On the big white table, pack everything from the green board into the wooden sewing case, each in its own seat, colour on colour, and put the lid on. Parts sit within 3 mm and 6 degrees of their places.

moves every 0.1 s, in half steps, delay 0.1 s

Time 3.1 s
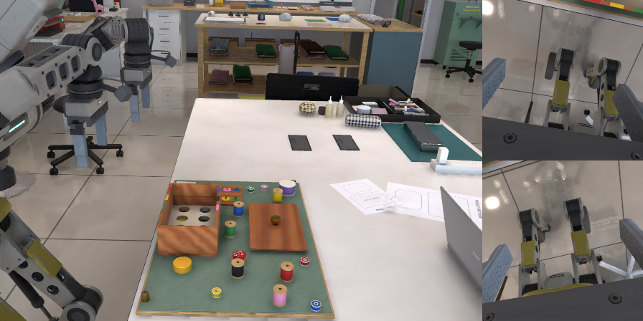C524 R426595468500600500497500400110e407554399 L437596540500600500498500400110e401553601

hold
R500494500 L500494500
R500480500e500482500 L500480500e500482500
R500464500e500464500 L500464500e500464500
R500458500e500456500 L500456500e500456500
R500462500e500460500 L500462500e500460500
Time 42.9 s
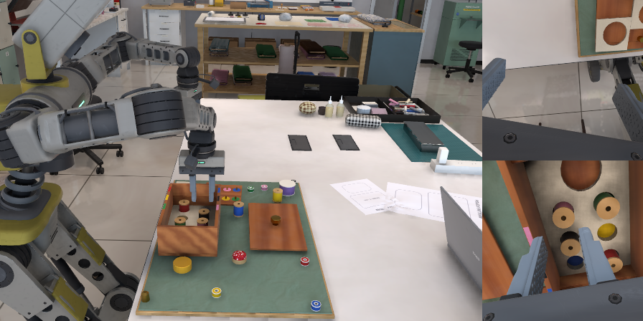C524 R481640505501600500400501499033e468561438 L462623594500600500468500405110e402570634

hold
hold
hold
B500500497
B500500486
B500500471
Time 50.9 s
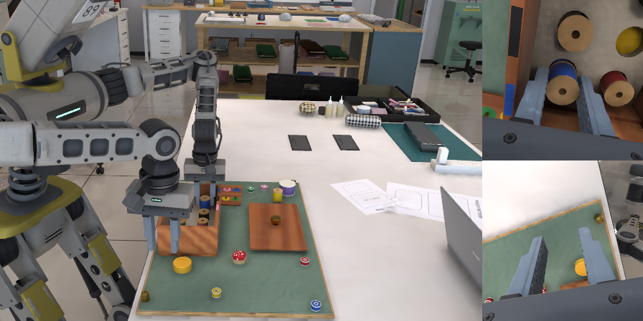C524 R469623424500600500401500512033e407558389 L480659528500600500400500498029e473575595

hold
L500502500
hold
hold
L500504500
L500510500
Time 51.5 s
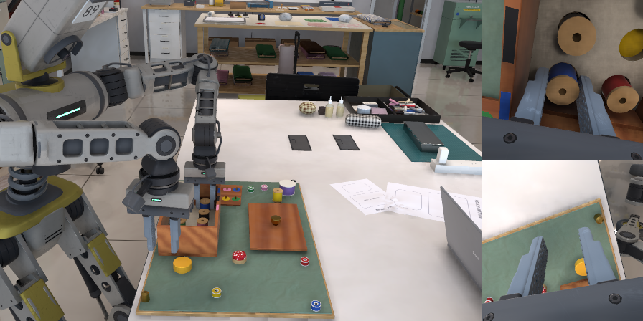C524 R469623424500600500401500512033e407558389 L481660528500600499400500498029e473578595

hold
L500504500500500500510
L500502500500500500505
hold
hold
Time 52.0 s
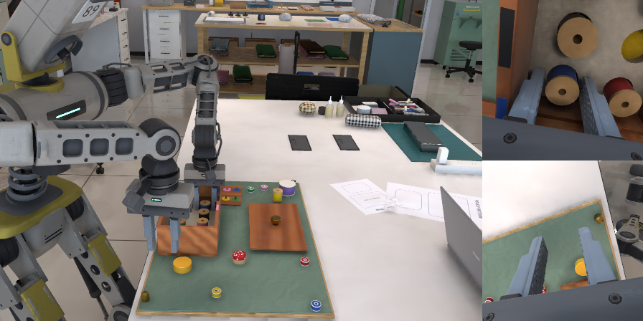C524 R469623424500600500401500512033e407558389 L481662528500600499400500498034e474578595

L500496500
L500482500
L500462500
L500442500
L500426500
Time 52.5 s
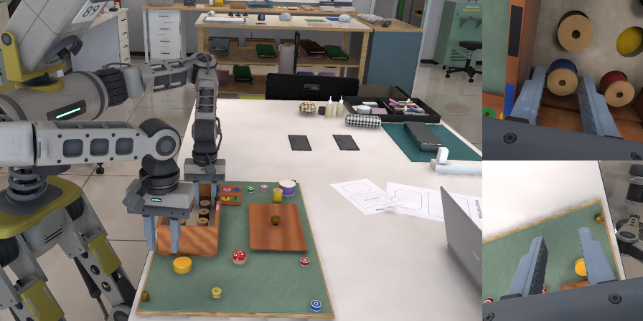C524 R469623424500600500401500512033e407558389 L480656528500600499400500498034e473577596

L500414500
L507412504
L534444517
L566486530e489494512
L583516540
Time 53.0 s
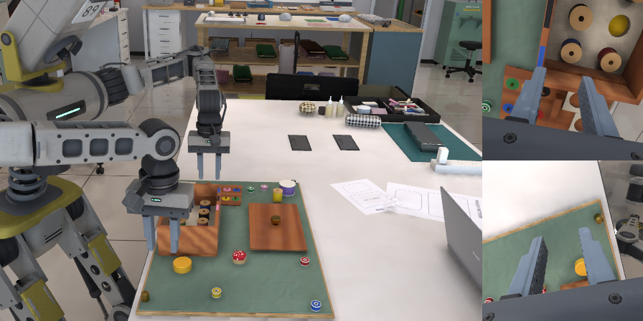C524 R469623424500600500401500512033e407558389 L485638531500600499400500498034e469572600

L588528542500500500512
L586534543
L588534542
L588532542
L588532542
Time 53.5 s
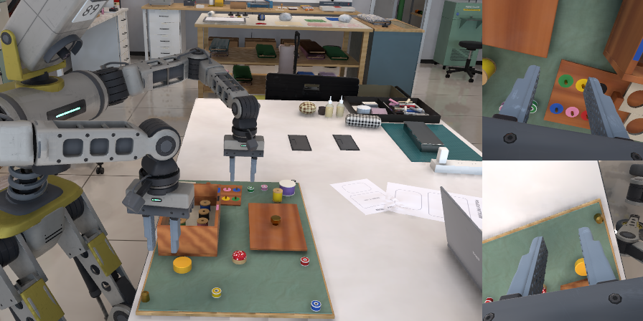C524 R469623424500600500401500512033e407558389 L509645542499600499400499498046e469574601

L586532541
L581530538
L571526533e522504470
L556520525
L539514517
